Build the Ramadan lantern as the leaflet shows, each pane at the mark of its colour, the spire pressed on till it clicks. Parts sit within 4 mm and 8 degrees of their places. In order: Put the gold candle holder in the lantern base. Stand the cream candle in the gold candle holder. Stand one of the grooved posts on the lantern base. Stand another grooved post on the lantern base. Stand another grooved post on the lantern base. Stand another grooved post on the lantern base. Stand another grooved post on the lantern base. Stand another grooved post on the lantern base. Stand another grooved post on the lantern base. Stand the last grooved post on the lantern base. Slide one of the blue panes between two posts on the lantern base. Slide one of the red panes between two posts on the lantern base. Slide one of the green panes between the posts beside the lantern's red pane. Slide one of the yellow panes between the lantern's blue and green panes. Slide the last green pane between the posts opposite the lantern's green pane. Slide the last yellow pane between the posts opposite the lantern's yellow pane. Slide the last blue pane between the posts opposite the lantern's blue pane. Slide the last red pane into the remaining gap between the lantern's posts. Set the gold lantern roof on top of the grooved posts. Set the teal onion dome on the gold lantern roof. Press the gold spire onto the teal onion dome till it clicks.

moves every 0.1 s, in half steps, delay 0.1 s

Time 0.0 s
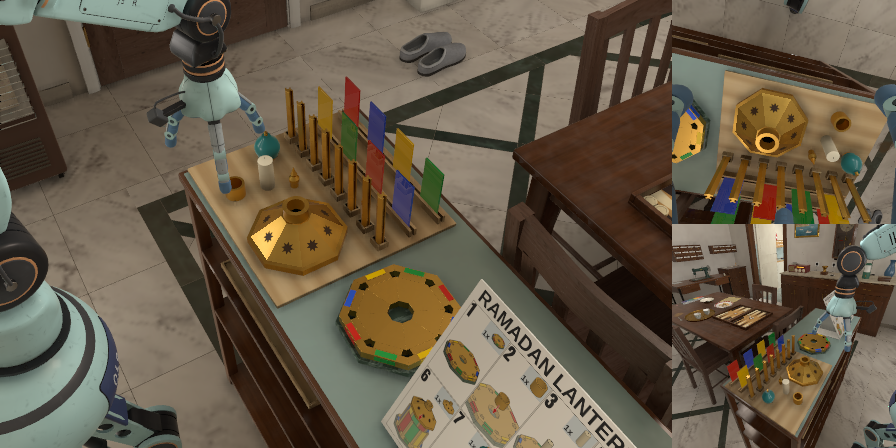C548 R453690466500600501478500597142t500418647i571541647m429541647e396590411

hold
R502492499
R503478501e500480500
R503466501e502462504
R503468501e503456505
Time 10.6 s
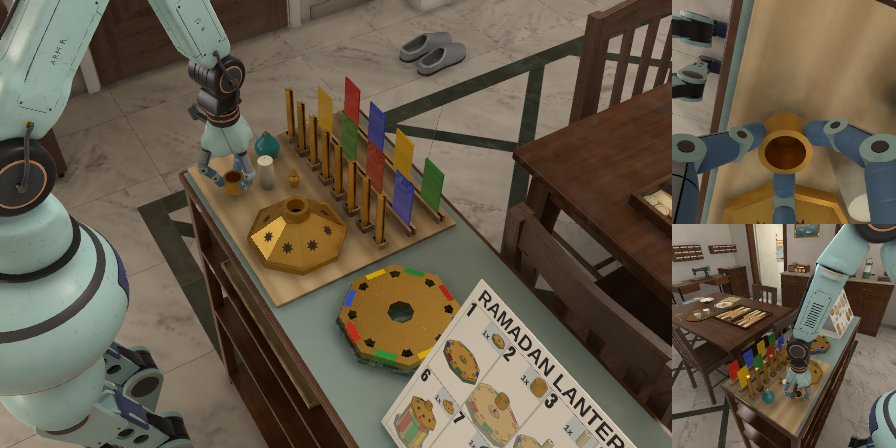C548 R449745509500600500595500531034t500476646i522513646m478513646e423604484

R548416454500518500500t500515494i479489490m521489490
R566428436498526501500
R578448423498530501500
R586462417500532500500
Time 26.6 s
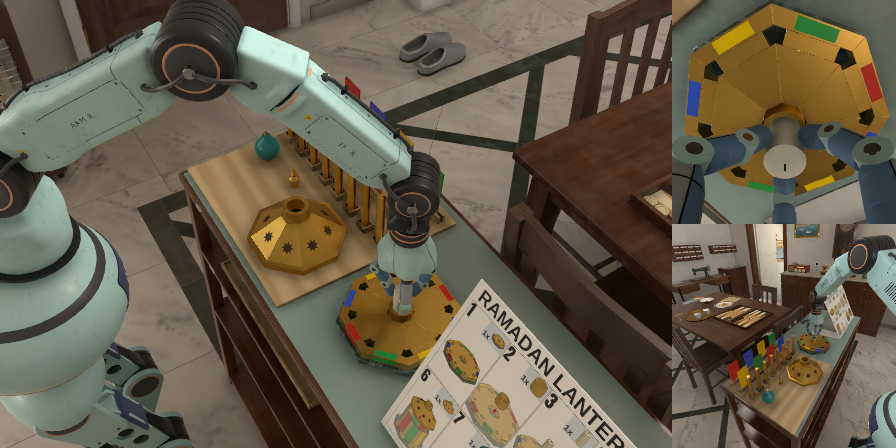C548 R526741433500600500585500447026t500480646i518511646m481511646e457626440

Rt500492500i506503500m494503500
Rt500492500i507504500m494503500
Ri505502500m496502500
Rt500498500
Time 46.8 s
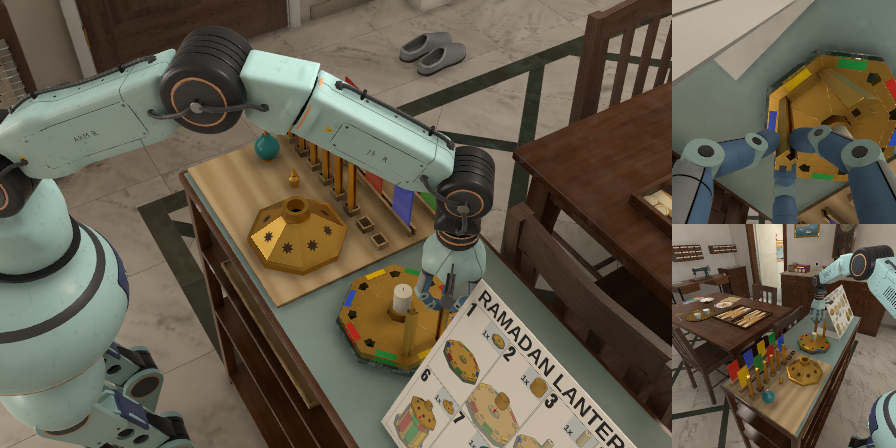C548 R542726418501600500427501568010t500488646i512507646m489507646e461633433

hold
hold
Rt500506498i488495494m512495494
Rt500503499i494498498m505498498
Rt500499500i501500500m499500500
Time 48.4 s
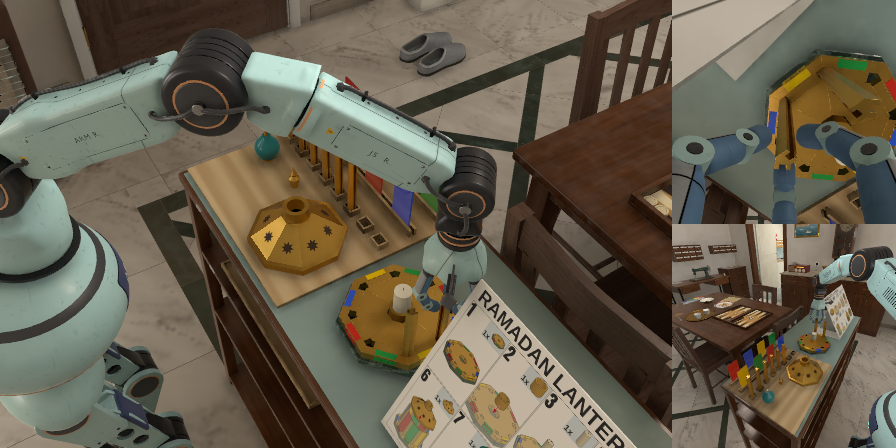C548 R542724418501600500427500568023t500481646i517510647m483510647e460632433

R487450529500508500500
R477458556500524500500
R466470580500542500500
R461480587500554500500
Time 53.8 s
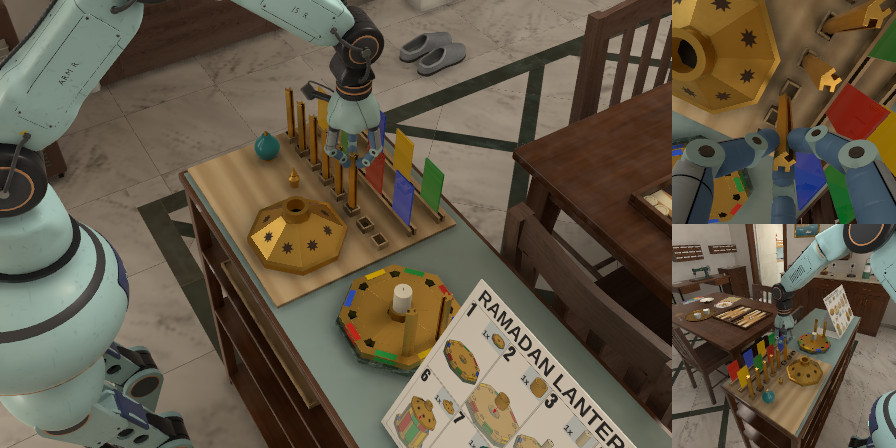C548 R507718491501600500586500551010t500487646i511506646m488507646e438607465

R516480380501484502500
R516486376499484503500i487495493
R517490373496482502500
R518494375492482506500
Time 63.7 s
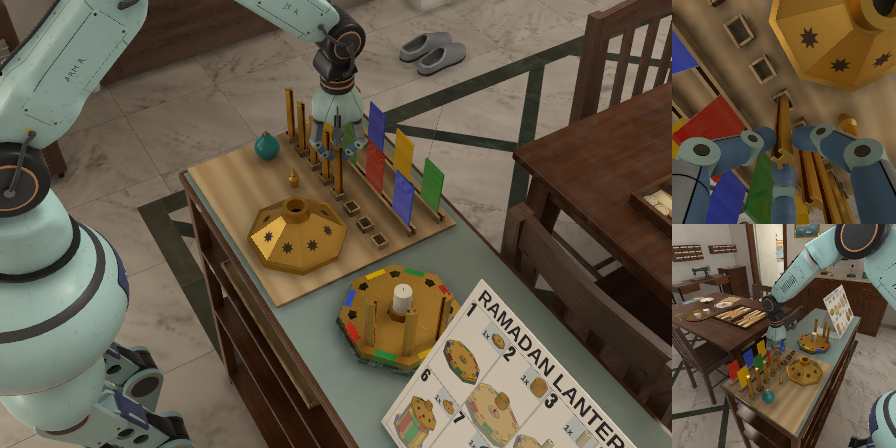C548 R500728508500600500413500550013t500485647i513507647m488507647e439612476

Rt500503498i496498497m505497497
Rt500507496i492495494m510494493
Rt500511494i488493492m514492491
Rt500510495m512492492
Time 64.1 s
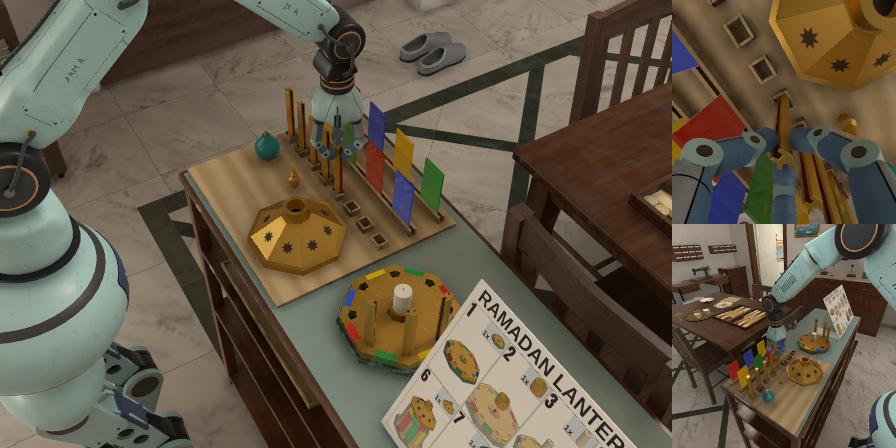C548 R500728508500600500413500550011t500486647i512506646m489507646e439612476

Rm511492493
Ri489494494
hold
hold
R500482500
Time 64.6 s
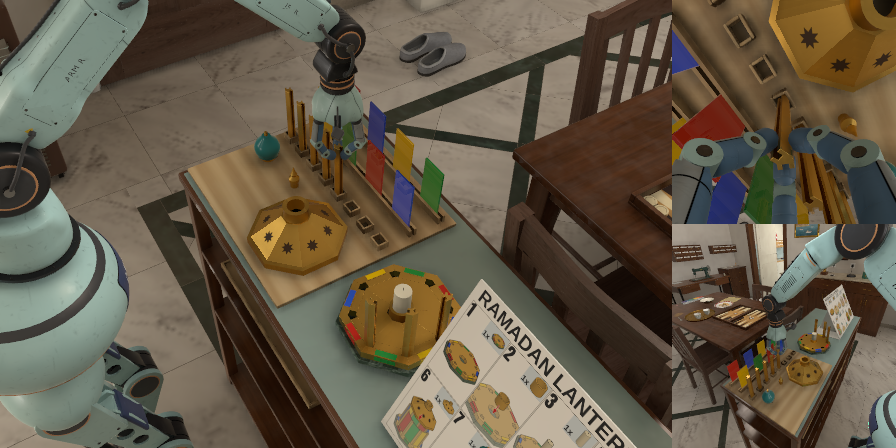C548 R500728508500600500413500550010t500486646i511506646m490507646e439612476

R501464497501502502500
R509454482501510502500
R519456466500520500500
R527466451500540500500
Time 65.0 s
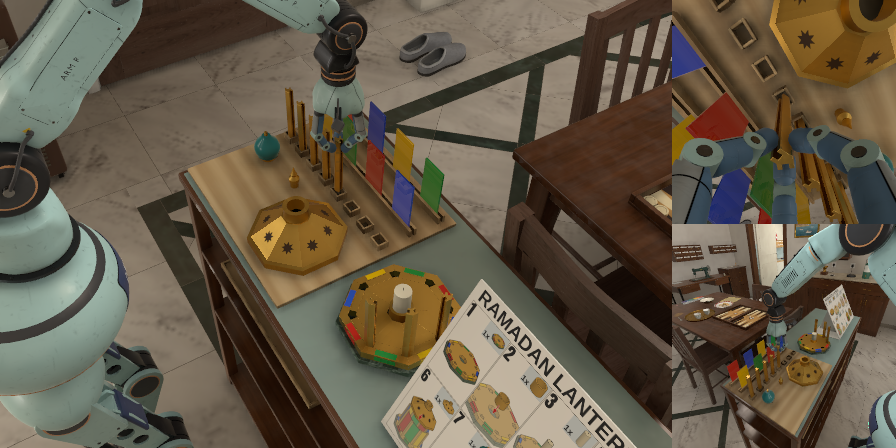C548 R501721506500600500415500553010t500486646i511506646m490507646e437609474

R530480443498558501500
R531486446498568501500
R526490454500568500500
R523494457500568500500
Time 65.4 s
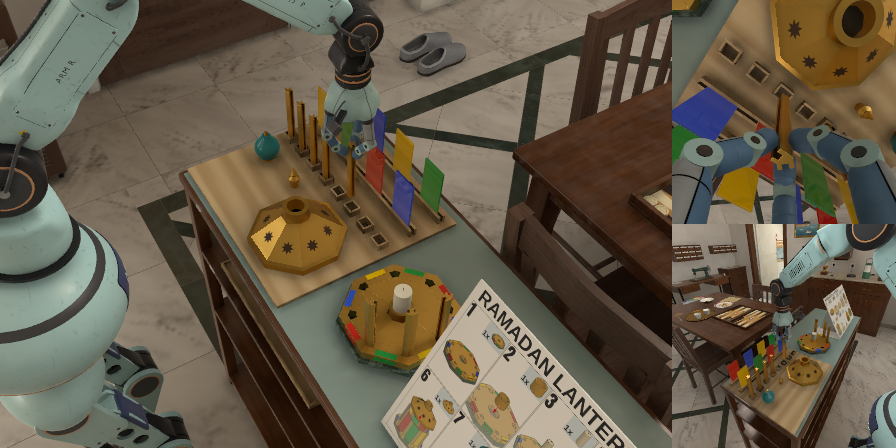C548 R508716494500600500447499585010t500486646i511506646m490507646e438608467

R522494458497570499500m510491494
R522494458497570499500
R524496459500568500500
R523496457500568500500
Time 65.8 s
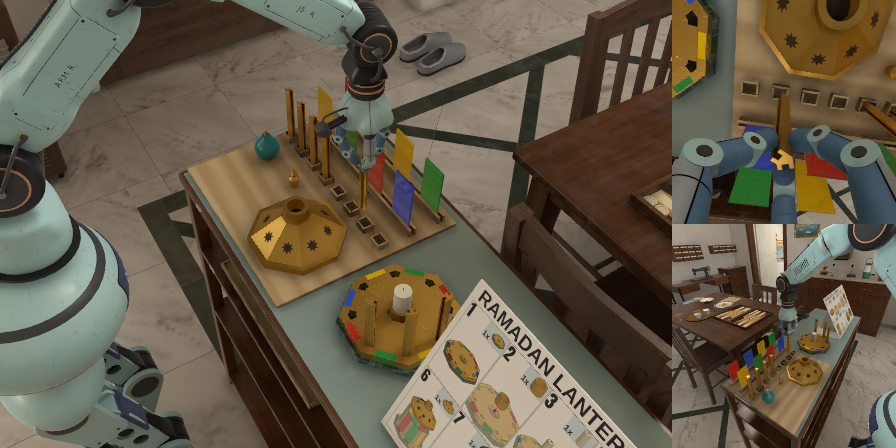C548 R513714484500600500498500600010t500486646i511506646m489506646e441609463

R522496458500568500500
R524496459499570498500
R524498459497570499500
R522498458500568500500
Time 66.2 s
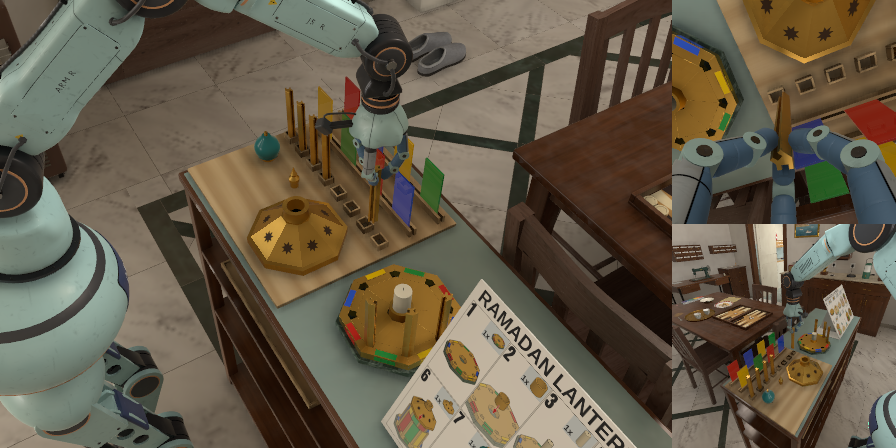C548 R517714476500600500542500591010t500486646i511506646m489506646e442610460

R522498458500568500500
R522498458501568497500
R523500457501570493500
R522500458502568490500
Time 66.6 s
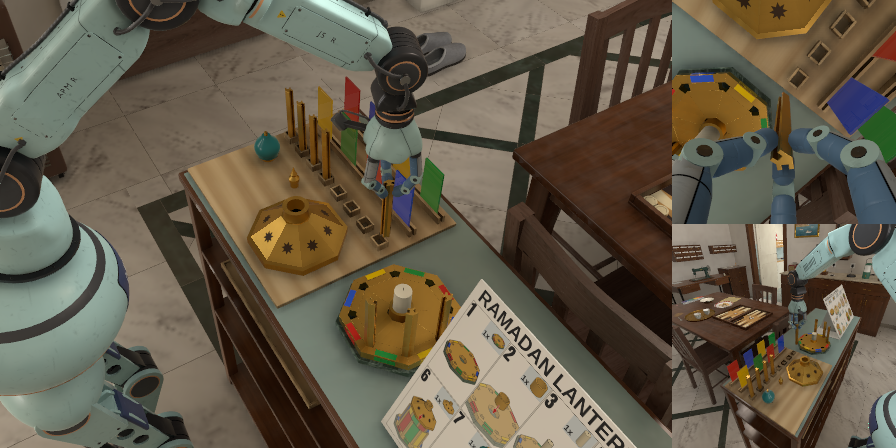C548 R523713466501600501585499552010t500486646i511506646m489506646e445611455

R522500458502568490500
R522500458504568489500
R522500458507568487500
R522500458509568487500
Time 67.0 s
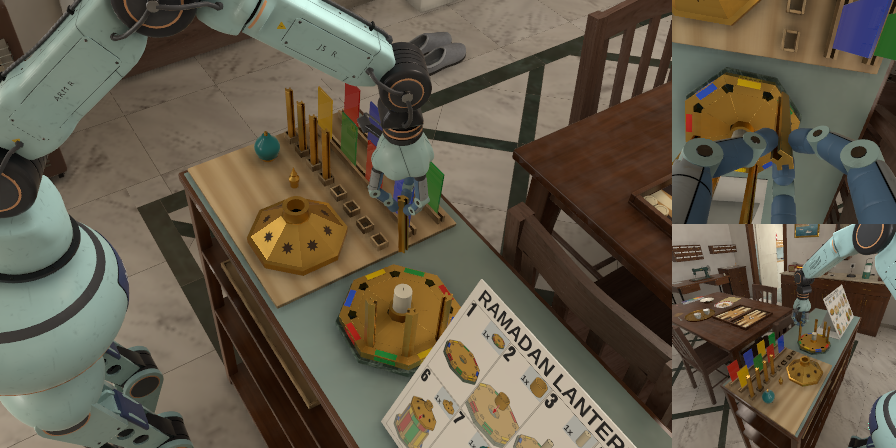C548 R527713458508600500599492509010t500486646i511506646m489506646e445611452

R522502458510568488500
R522504458511568490500
R522504458511566490500
R523506453512566492500
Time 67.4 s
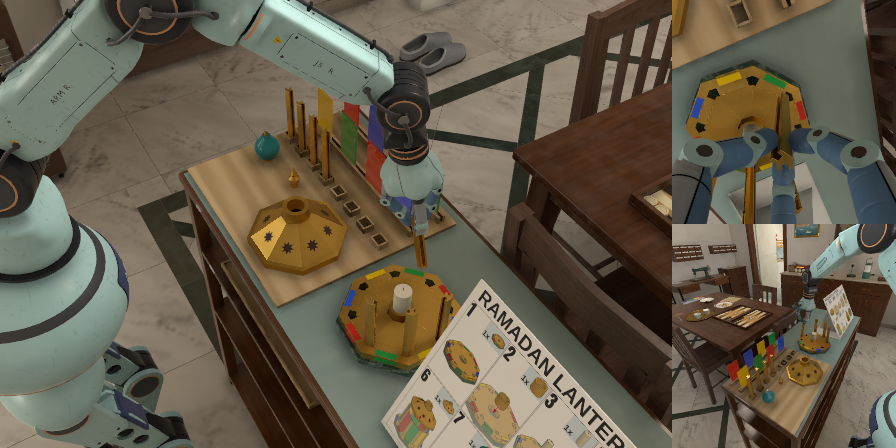C548 R532714449517599502590486458010t500486646i511506646m489506646e445611448

R526508449513564494500
R528510448511550495500
R525514456507532496500
R516518470504518498500
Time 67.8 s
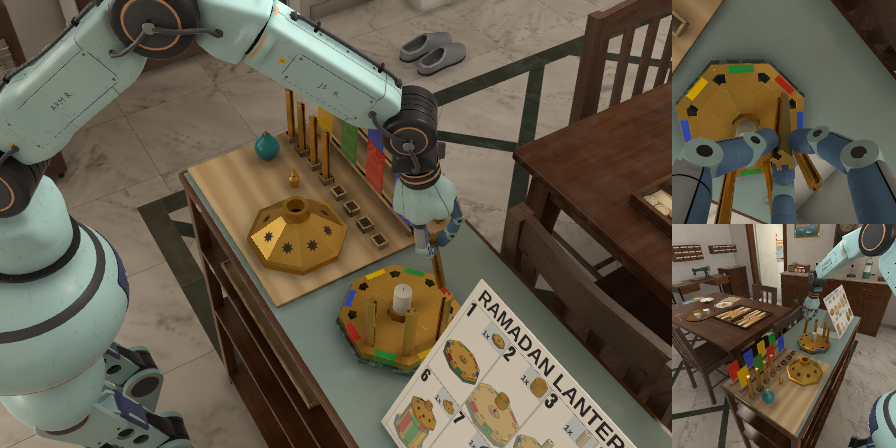C548 R539716436522597502559488420010t500486646i511506646m489506646e449614442

R509520482502508499500
R504516494
R502514499500500500500
hold
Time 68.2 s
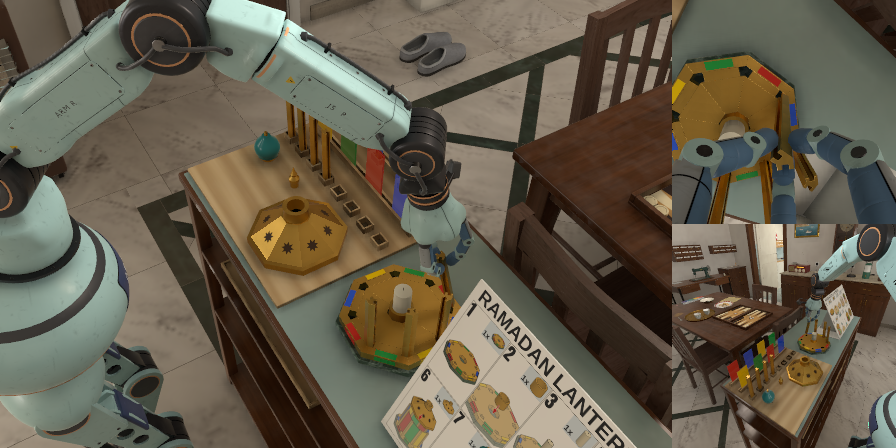C548 R541719433523597502554489417010t500486646i511506646m489506646e451616440

hold
hold
hold
R500500500
R500506500500502500500
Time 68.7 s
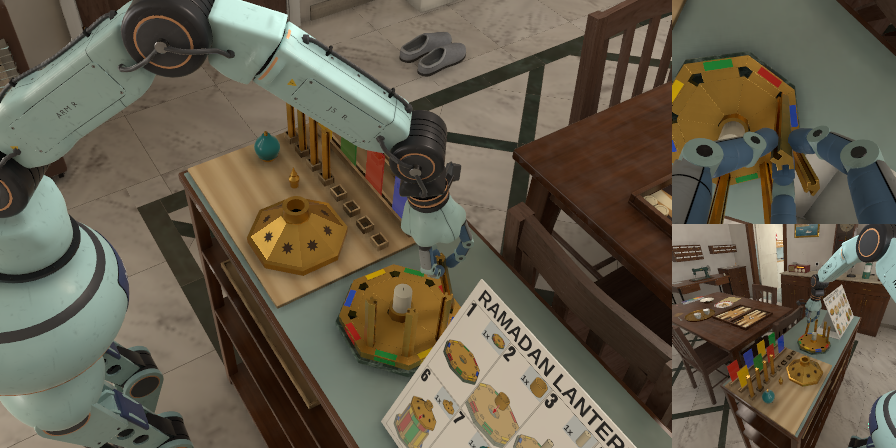C548 R541720433523597502554489417010t500486646i511506646m489506646e451617440

R500510500
R500510500i491493494
R500508500
R498506501
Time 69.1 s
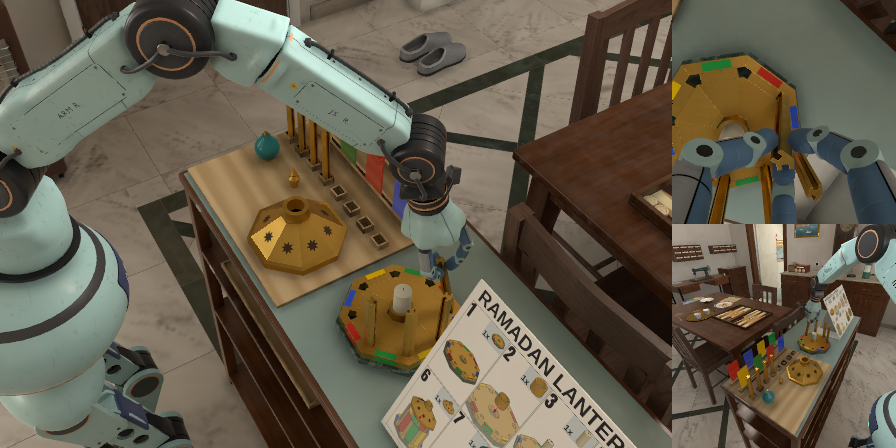C548 R541722433523597502553489416010t500486646i511506646m489506646e452618440

R494504501
R491502500
R497500499500500504500
R507500501500500509500
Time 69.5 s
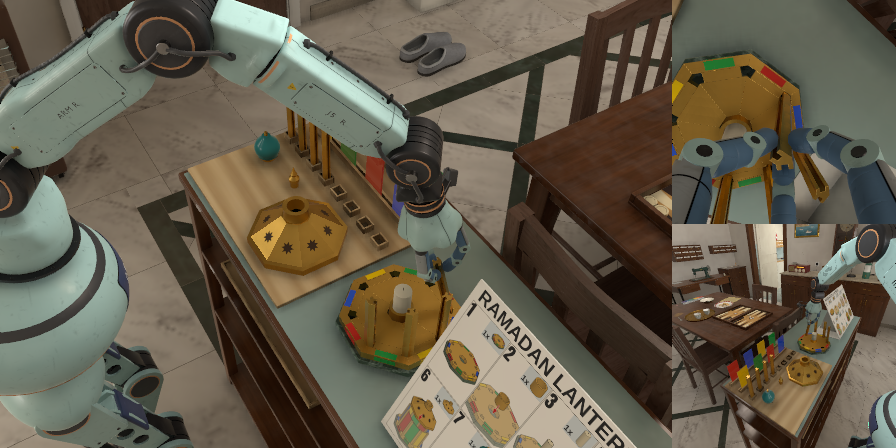C548 R539723433522598502553489416010t500486646i511506646m489506646e451617440

R512500501499500512500
R513500500498500510500
R513500500498500510500
R512502501499500512500
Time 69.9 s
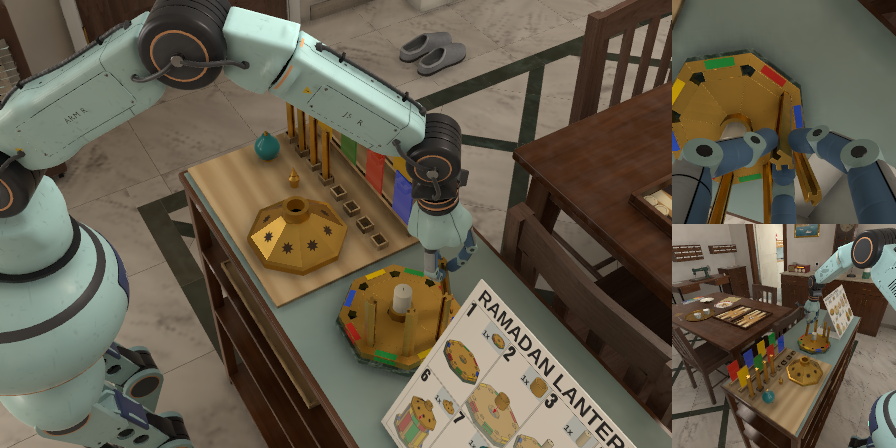C548 R542723433514599501554493416010t500486646i511506646m489506646e456623440

R512502501498500510500
R513502500500500509500
R511504499500500509500
R511504499500500509500
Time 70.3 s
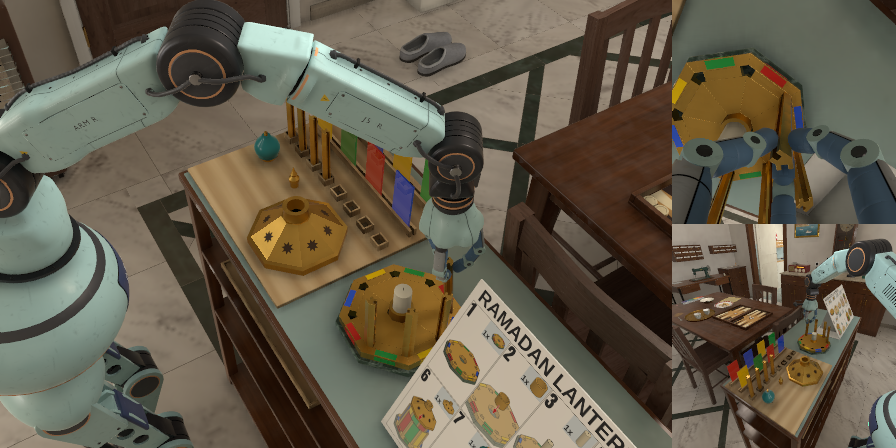C548 R544724434507600500555497416010t500486646i511506646m489506646e459628440

R512506501499500507500
R512506501499500507500
R509506500t499510495i491494495m511491492
R506508499500500504500
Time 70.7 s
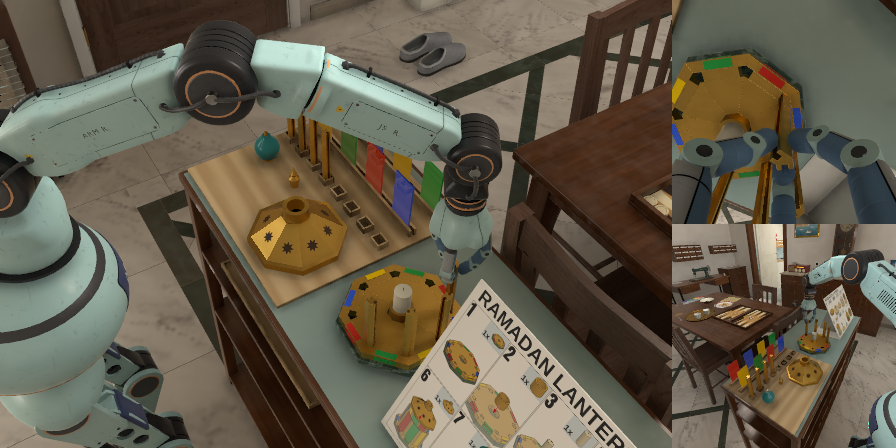C548 R546725434501600500555499416010t500486646i511506646m489506646e463635440

R503508501
R501506502
R500502500
hold
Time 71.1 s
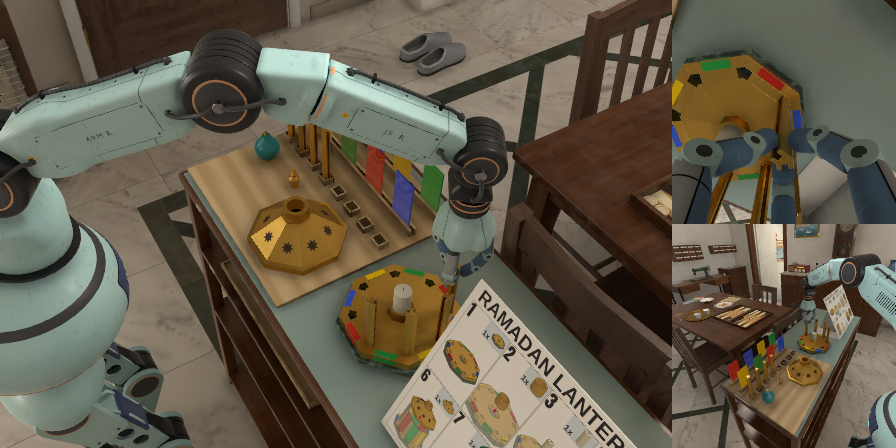C548 R547726434500600500555500416010t500486646i511506646m489506646e464639440

hold
Rt499509496i492495496m510492494
Rt500504498i496498498m505496497
Rt500499500i501500500m499500500
Rt500497500i502501500m498501500
Rt500496500i504502500m496502500
hold
Ri503502500m497502500
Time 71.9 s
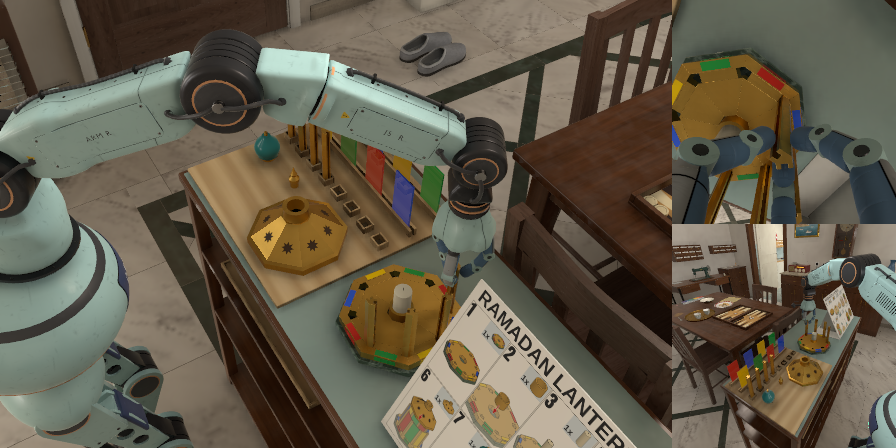C548 R547726434500600500555500416017t500482647i514507646m486507646e464638440

Rt500499500m497502500
Rt500499500i502502500
hold
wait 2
R500484500
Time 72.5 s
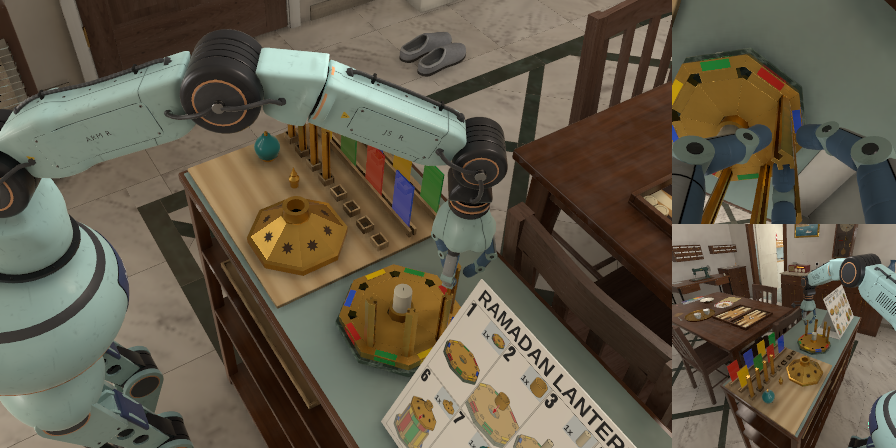C548 R547726434500600500555500416024t500480647i517510646m483509646e464638440

R499464503t500496500i503502500m497502500
R493452513
R482452527500496500500
R464458558500482500500
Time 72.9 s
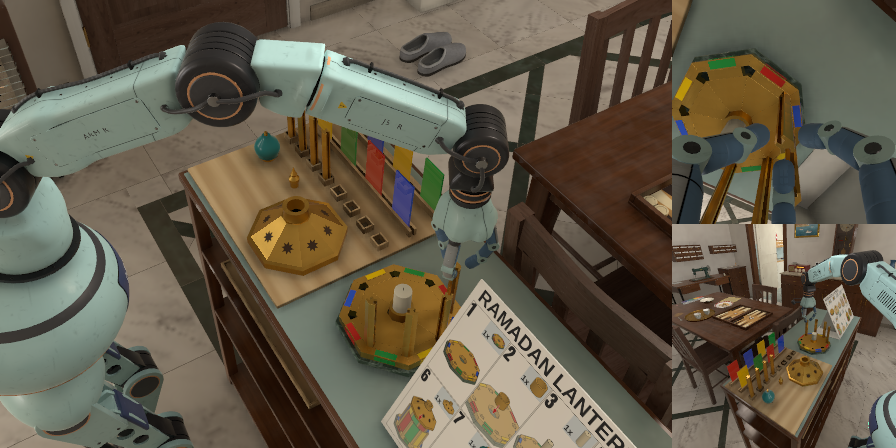C548 R546720435500600500555500416028t500478647i519511646m481511646e463635441

R447470587500466500500
R438480600500452500500
R434484605501440502500
R431488608501434502500
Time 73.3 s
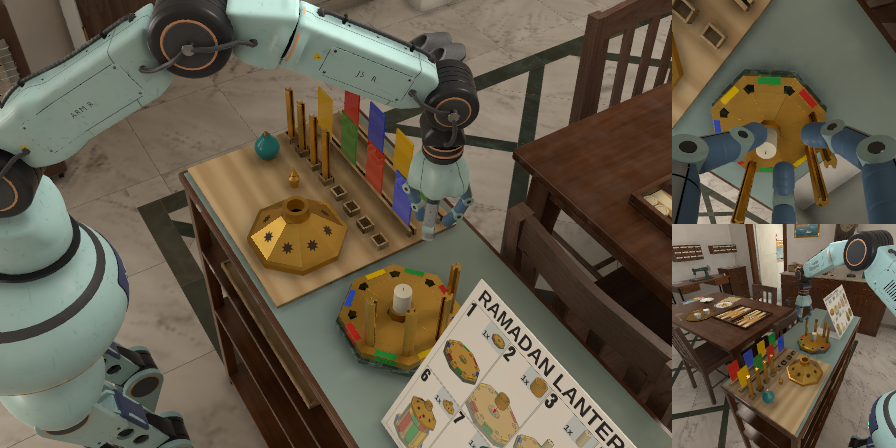C548 R534713454501600500577499436031t500476647i520512646m480511646e451618452

R432490610501434502500
R434492609501436502500
R434496609501434502500
R433498607501434502500
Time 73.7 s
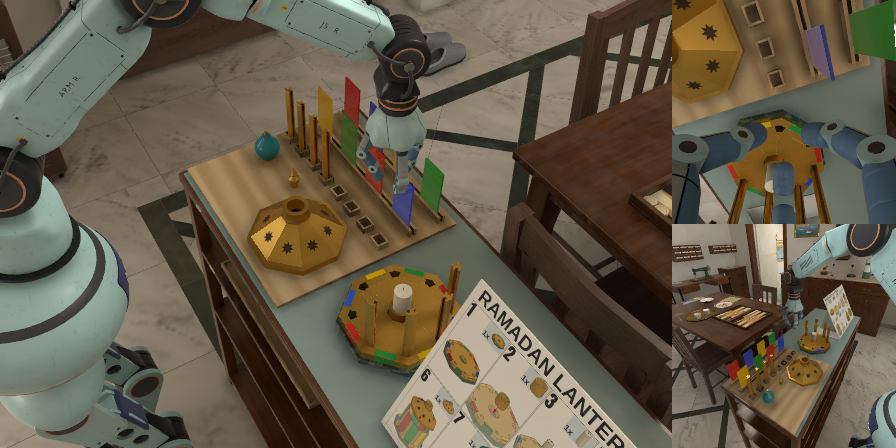C548 R519711478501600500598499480031t500476647i520512646m480511646e442610462

R431500608501434502500
R432504610501436502500
R435506606501440502500
R443510591501454502500
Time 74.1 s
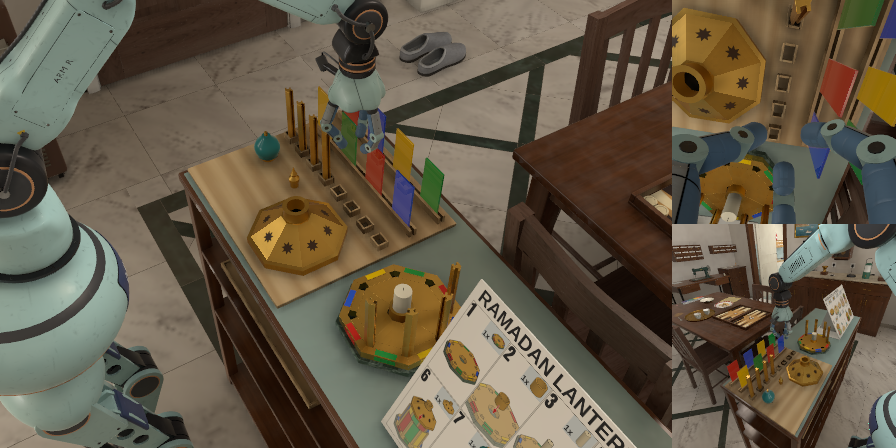C548 R506711499500600499597500524031t500476647i520512646m480511646e436607469

R452514578503468501500
R465518555503482501500
R477522538501492502500
R489524519
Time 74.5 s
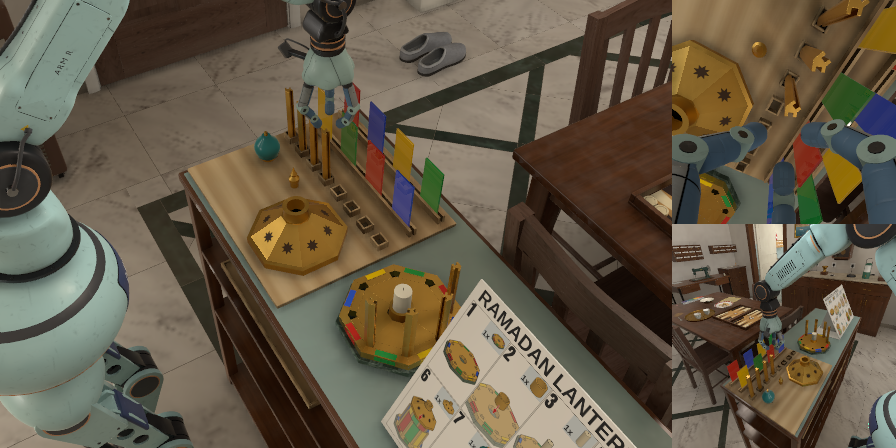C548 R495714517500600500587500549031t500476647i520512646m480511646e432607478

R498522505
R500518500
R500514500
hold
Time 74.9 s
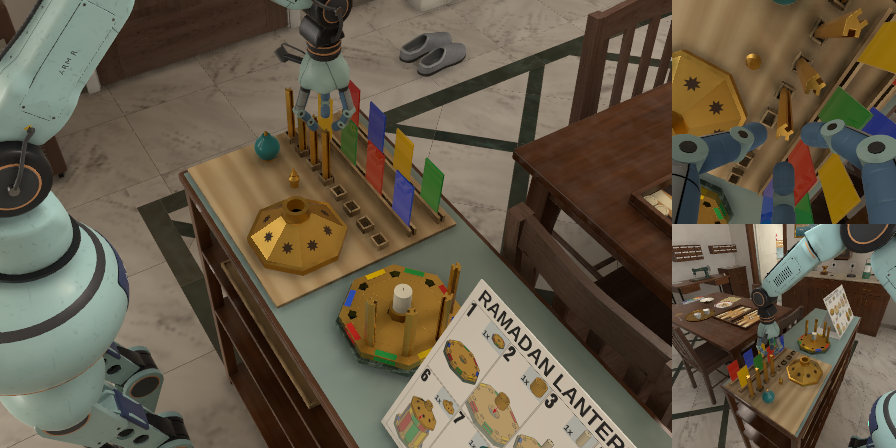C548 R494719518500600500587500549031t500476647i520512646m480511646e433609479

hold
hold
R499520498
R499540498t500504500i497498500m503498500
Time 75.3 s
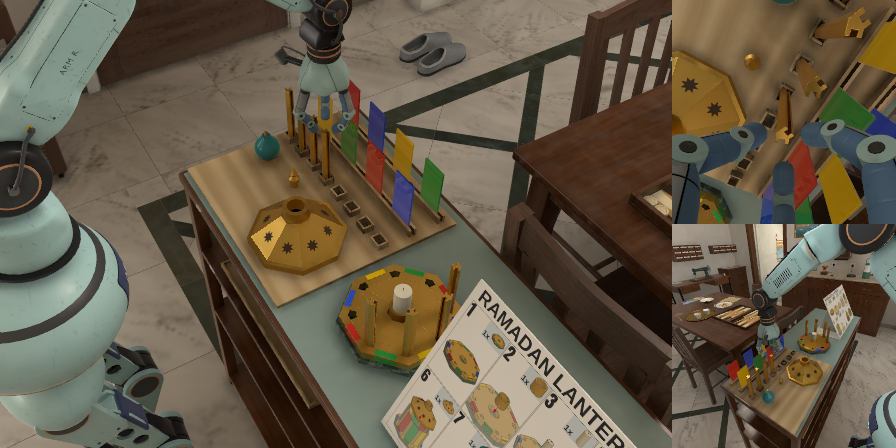C548 R494719519500600500587500549031t500476647i520512646m480511646e433609479

R500540500t500503499i497498499m503498499
R500528500t500504500i497498500m503499500
R500514500t500503499i497498499m504498499
Rt500501501i499499501m501500501
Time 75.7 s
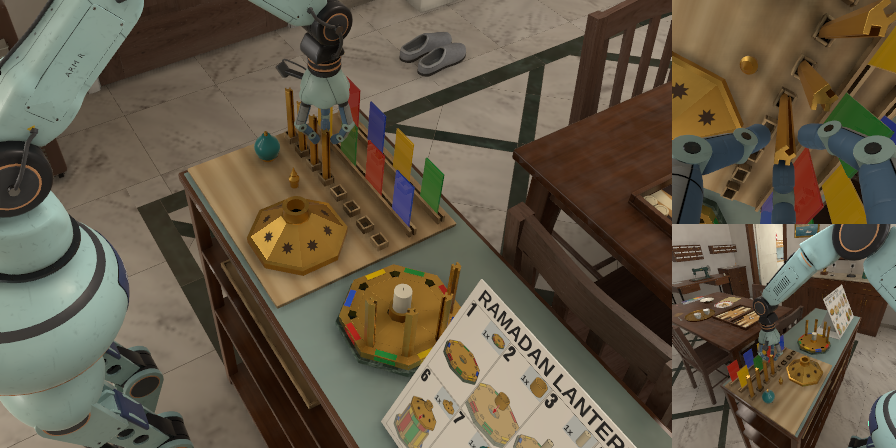C548 R494727518499600500587501549025t500480646i518510646m482510646e436612480

R500500500t500503499i497498499m504498499
Rt500503501i498499501m502499501
Rt500504500i497498500m503498500
Rt500504501i497499501m503498501
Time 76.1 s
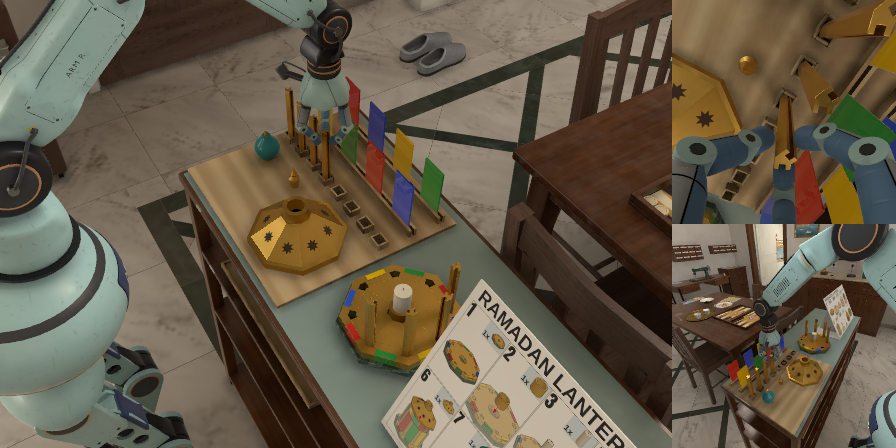C548 R494728518500600500587500549017t500484647i515508646m486508646e436612481

Rt500505500i496498500m504498500
Rt500505500i496498500m504498500
Rt500501499i499499499m501499499
Rt500504498i494497497m506496497
Rt500507496i490494494m511494494
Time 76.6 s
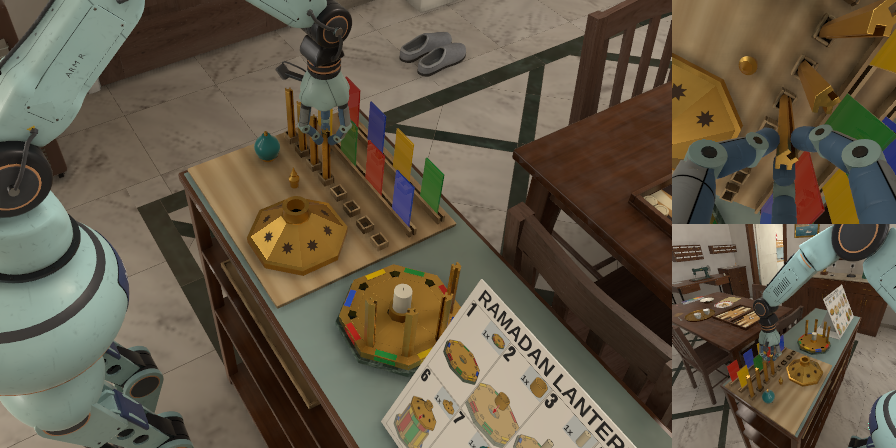C548 R494728518500600500587500549013t500487647i513508647m487507647e436612481

Rt500510495i487493493m513493493
hold
hold
R500484500
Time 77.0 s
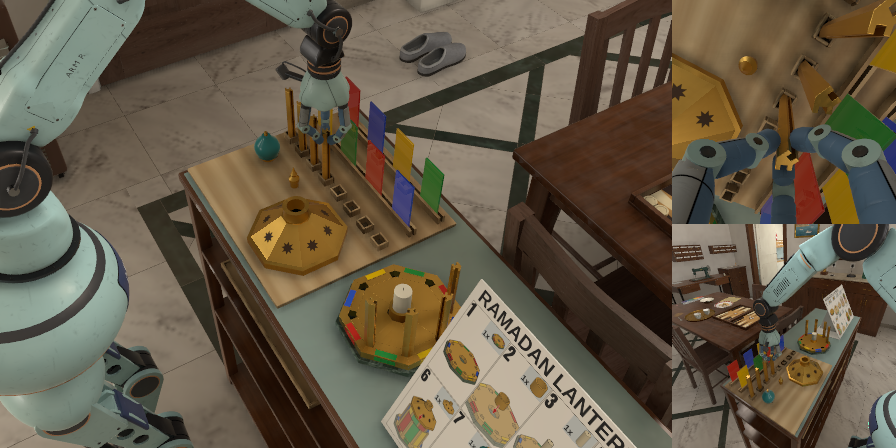C548 R494728518500600500587500549010t500488646i512507646m489506646e436612481

R501466497m512494493
R503456483
R506456463500502500500
R514462430500508500500
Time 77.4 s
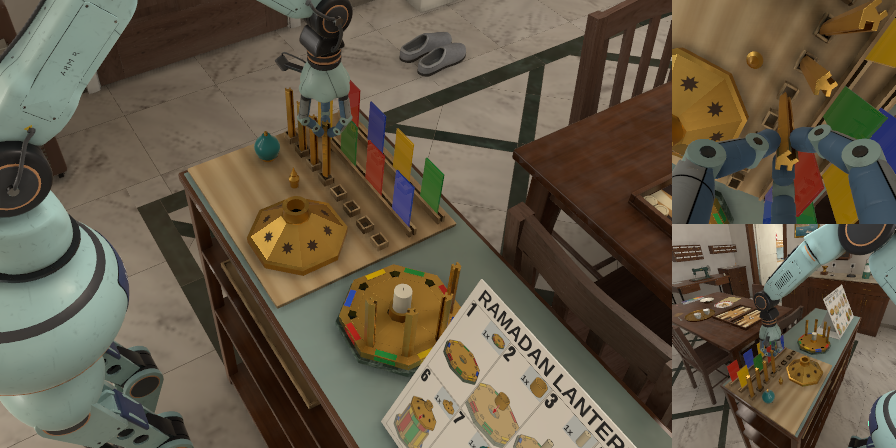C548 R494720516500600500587500549010t500488646i512507646m489506646e434609478

R522472400500512500500
R524480383500518500500
R524486378500522500500
R526488377498522501500
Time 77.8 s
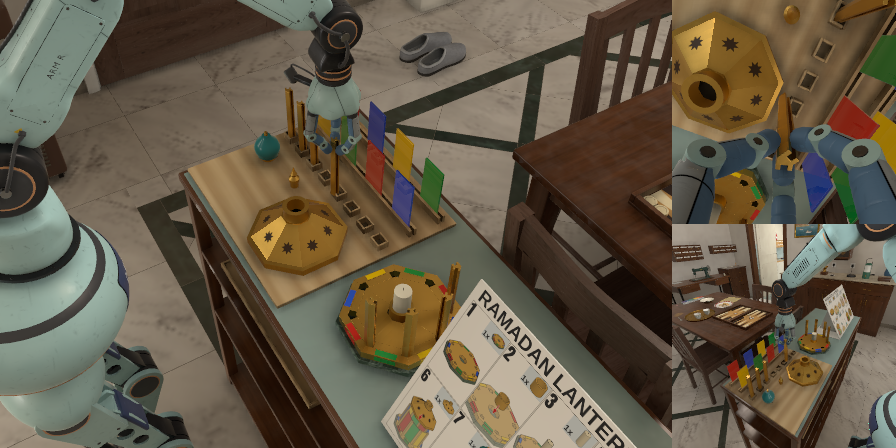C548 R500714490500600501593499537010t500488646i512507646m489506646e432602465

R526492377498522501500
R526496377497522508500
R527498375496522515500
R529502374494522523500
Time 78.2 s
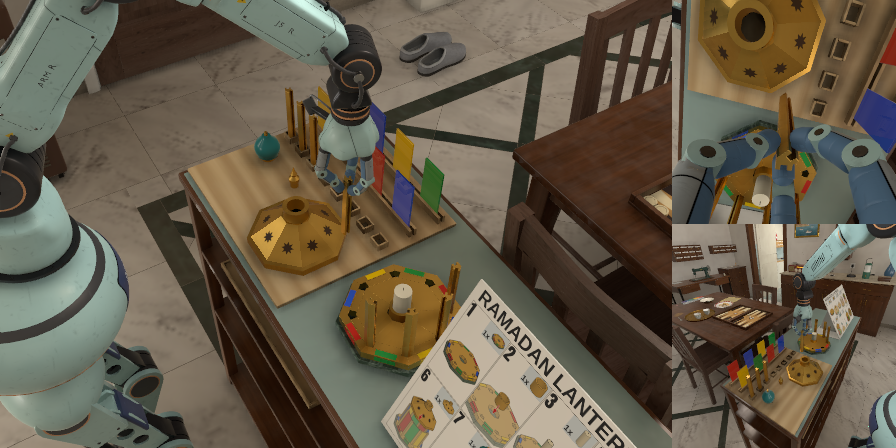C548 R504713467496600501597504523010t500488646i512507646m489506646e434602457

R529506378494522528500
R525510394495518521500t500508496i487494493m513495493
R521512407496514513500
R513514431496508506500
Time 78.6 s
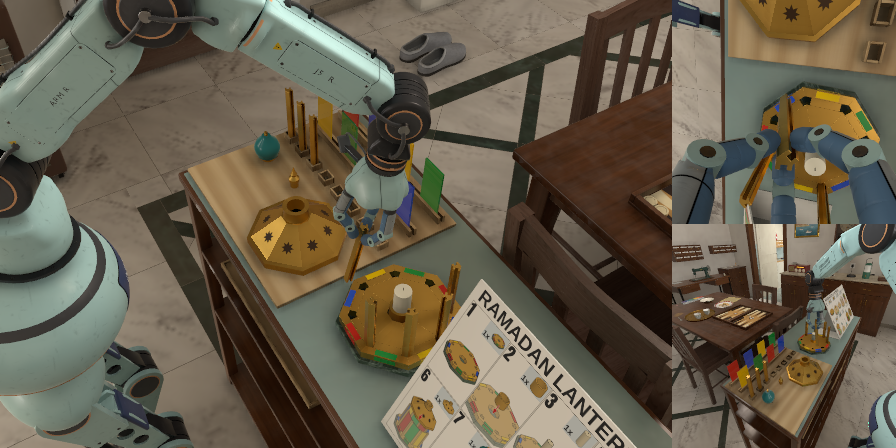C548 R510715442480598500598520509010t500488646i512507646m489506646e445611446

R511516450498504501500
R508516471
R504518485
R502518495
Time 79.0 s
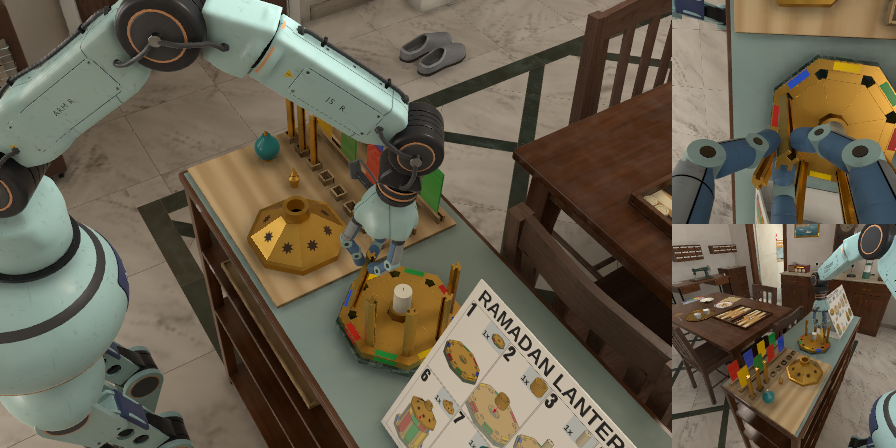C548 R512718432478598499597522506010t500488646i512507646m489506646e450615441

R499514498
hold
R500502500
hold
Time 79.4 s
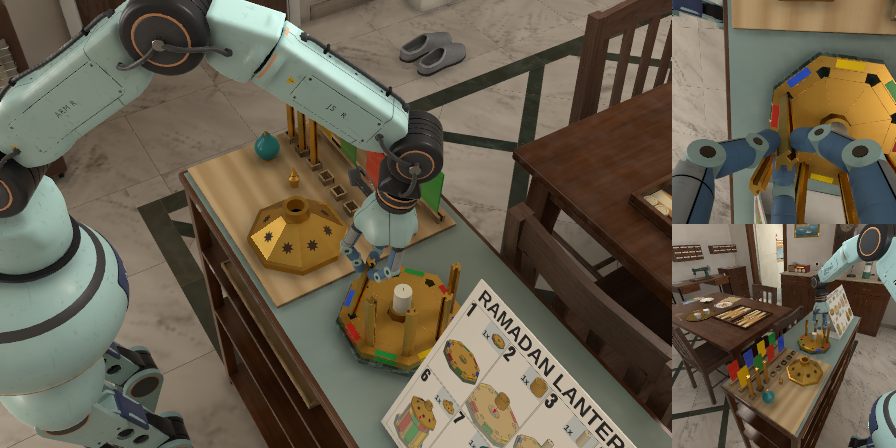C548 R512721431478598499597522506010t500488646i512507646m489506646e450616440

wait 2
R498504501
R498510501
R498510501
R500508500500502500500
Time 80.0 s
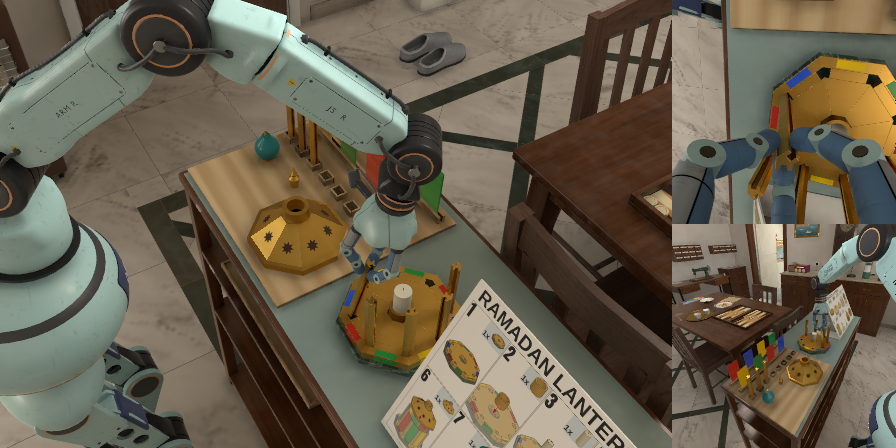C548 R512722432478598499597522506010t500488646i512507646m489506646e451617440

R502506499
R506504499500500500500
R509502500i486495493m513496493
R503502501500500496500
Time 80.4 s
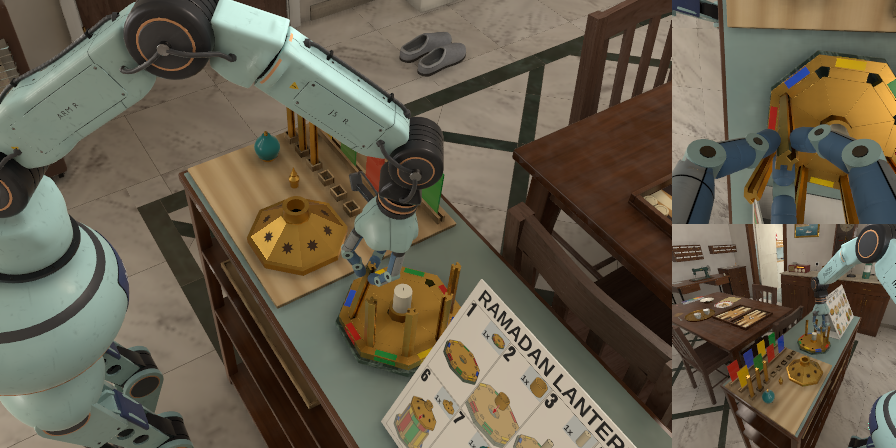C548 R512723431478598499597522505010t500488646i512507646m489506646e452618440

R494500501500500491500
R488498499500500491500
R487500500502500490500
R488500499501500488500
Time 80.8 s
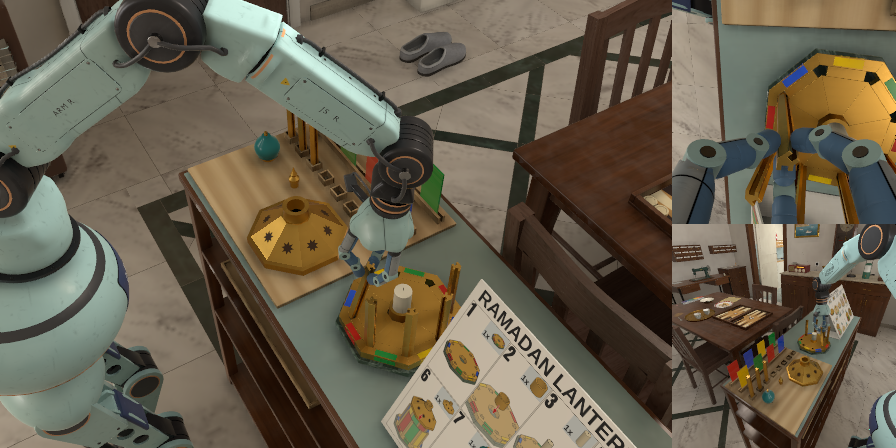C548 R511723431484599499599516505010t500488646i512507646m489507646e450615440

R488500499501500488500
R487500500500500491500
R486502498500500491500
R488504499500500491500
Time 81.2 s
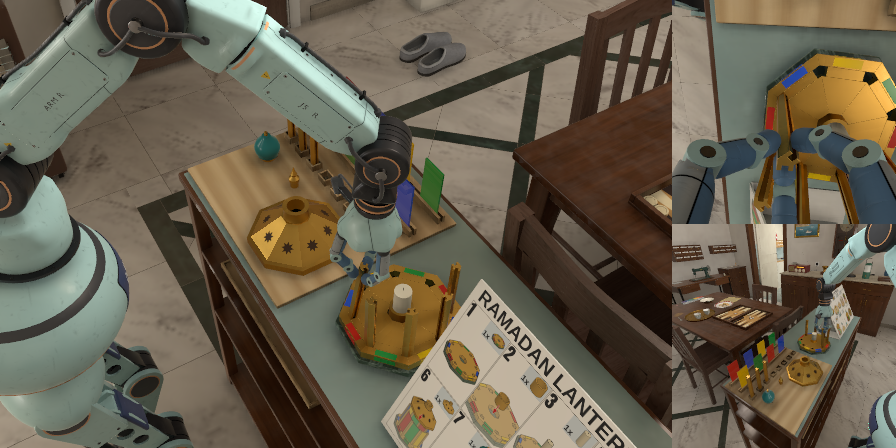C548 R509724431493600500600507505010t500489646i512507646m489507646e444609441

R488504499501500493500
R488504499501500493500
R488506499501500493500
R490506498501500493500
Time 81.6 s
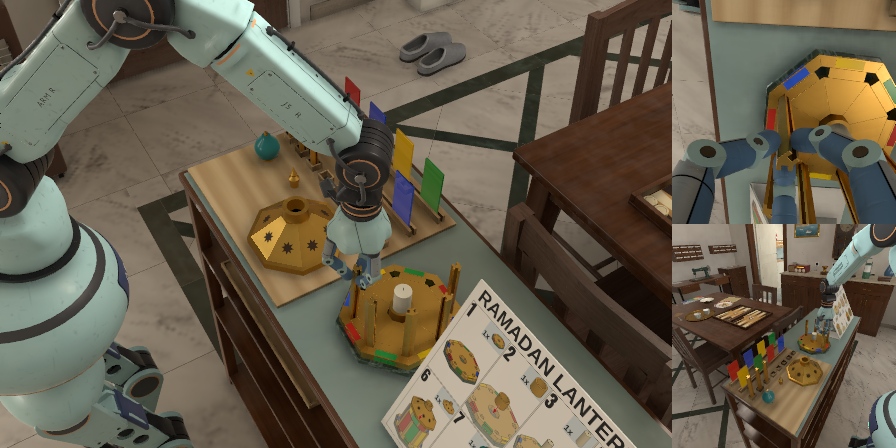C548 R507725431498600500600502505010t500488646i512507646m489507646e442607441

R493506499500500496500
R496508500
R498508501
Rt500507497
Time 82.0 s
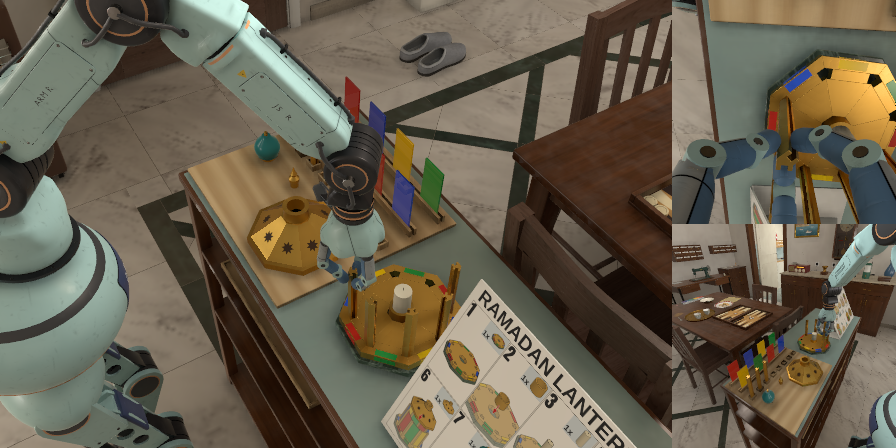C548 R505726431500600500600500505010t500488646i512507646m489507646e441606441

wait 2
Rt500505498i490496495m510497495
Rt500501499i497499499m503499499
Rt500499500i501501500m499501500
Rt500497500i503502500m497502500
Rt500494500i504503500m496503500
Rt500493500i505503500m495503500
Rt500495500i503501500m496502500
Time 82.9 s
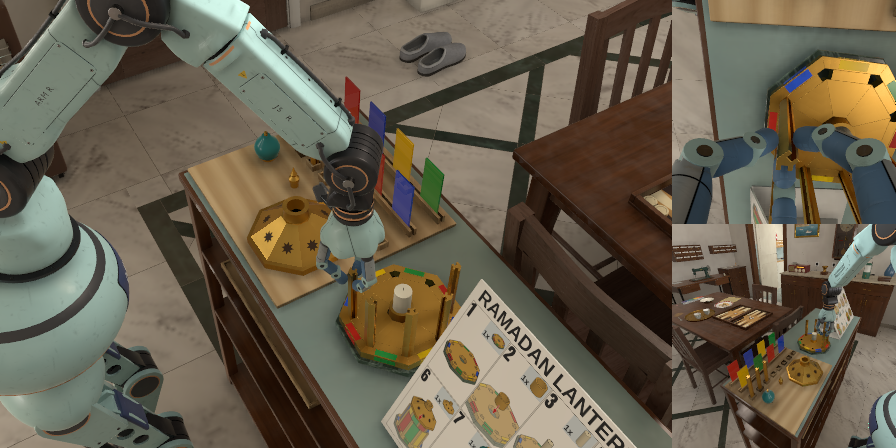C548 R505727431500600500600500505016t500485646i515509646m486508646e441606441

Ri501500500m498501500
hold
hold
R500482500
